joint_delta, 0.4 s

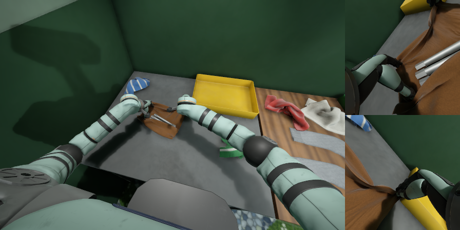R joints 61 5 -60 64 26 -76 92, 582 80 828, 21 2 -98, 97 9 21, 0, tips 12 36 104, 18 43 106, 3 40 104. L joints 21 39 -21 99 47 -74 48, 513 279 793, 0 0 -100, -100 7 0, 81, tips 12 11 103, 18 -89 104, 3 -90 105. Torso joints 264. Base. Head 14 49. Camera 121 21 1381, 56 16 -81, 25 -97 -2

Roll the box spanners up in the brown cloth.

Rt505534480i497476487m502491495 L491502501513499496505500t500500500i500499499m500500500 B500500500 E499500
